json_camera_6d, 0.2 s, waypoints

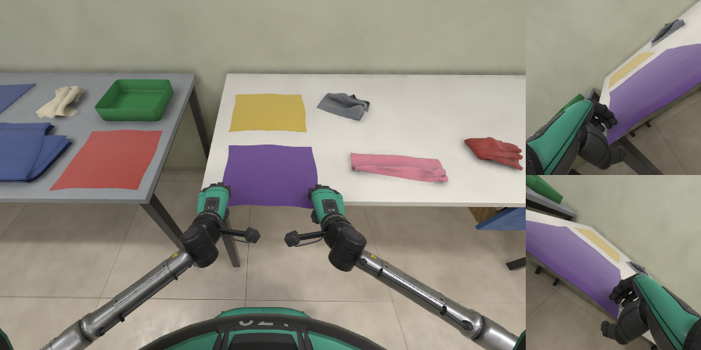R 146 91 631, 0 26 97, 0 -97 26, 40, tips 15 19 124, 21 74 125, 4 74 126, -13 75 122, -27 77 109. L -108 85 637, 0 25 97, 1 97 -25, 41, tips 15 -19 124, 21 -75 125, 4 -75 126, -13 -75 122, -28 -77 109. Base. Head 0 49. Camera 1360, 0 -61 -79
{"right": {"position": [0.146, 0.091, 0.631], "rotation": [-1.000, 0.003, 0.003, -0.002, -0.966, 0.258], "gripper": 0.040, "thumb": [0.015, 0.019, 0.124], "index": [0.021, 0.074, 0.125], "middle": [0.004, 0.074, 0.126], "ring": [-0.013, 0.075, 0.122], "little": [-0.027, 0.077, 0.109]}, "left": {"position": [-0.108, 0.085, 0.637], "rotation": [1.000, -0.008, 0.005, 0.009, 0.968, -0.250], "gripper": 0.041, "thumb": [0.015, -0.019, 0.124], "index": [0.021, -0.075, 0.125], "middle": [0.004, -0.075, 0.126], "ring": [-0.013, -0.075, 0.122], "little": [-0.028, -0.077, 0.109]}, "base": [0.000, 0.000, 0.000], "head": [0.001, 0.850]}

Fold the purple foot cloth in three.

{"right": {"position": [0.146, 0.091, 0.634], "rotation": [-1.000, -0.002, -0.004, 0.002, -0.990, 0.138], "gripper": 0.040, "thumb": [0.015, 0.019, 0.124], "index": [0.021, 0.074, 0.125], "middle": [0.004, 0.074, 0.126], "ring": [-0.012, 0.074, 0.122], "little": [-0.027, 0.077, 0.109]}, "left": {"position": [-0.109, 0.087, 0.640], "rotation": [1.000, -0.009, 0.004, 0.009, 0.991, -0.130], "gripper": 0.040, "thumb": [0.015, -0.019, 0.124], "index": [0.021, -0.075, 0.125], "middle": [0.004, -0.073, 0.125], "ring": [-0.013, -0.075, 0.122], "little": [-0.028, -0.077, 0.109]}, "base": [0.000, 0.000, 0.000], "head": [0.001, 0.850]}
